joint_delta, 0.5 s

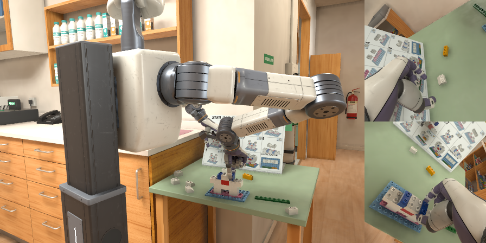R joints 82 47 -118 133 21 -67 93, 410 -123 91, 0 0 -100, 97 26 0, 14, tips 15 26 124, 15 66 125, 7 45 62, -10 42 56, -22 42 51. L joints 105 28 -137 83 -37 21 138, 620 110 142, 0 0 -100, -51 86 0, 28, tips 16 -17 124, 15 -76 125, 6 -43 74, -10 -40 66, -21 -40 59. Torso joints 689. Base. Camera -473 -663 447, 74 66 -14, 67 -74 -3

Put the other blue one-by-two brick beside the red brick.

R480494497481481509504486t505541481i509458476m500499501r499499501l500500500 L496499503493501504497500t500500500i500499500m500500500r500500500l499500499 B500500500
